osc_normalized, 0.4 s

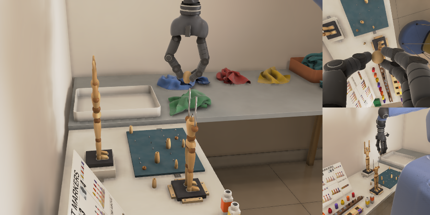R 668 -22 379, 1 0 -100, -99 -11 -1, 17, tips 0 -21 177, 15 19 178, -15 20 178. Camera 471 1027 709, 23 -89 -39, -97 -26 2

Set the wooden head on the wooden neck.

[-0.169, 0.333, -0.097, 0.000, 0.000, 0.000, 0.97, 0.000, 0.008, -0.005, 0.000, 0.000, 0.000, 0.000, 0.000, 0.000]
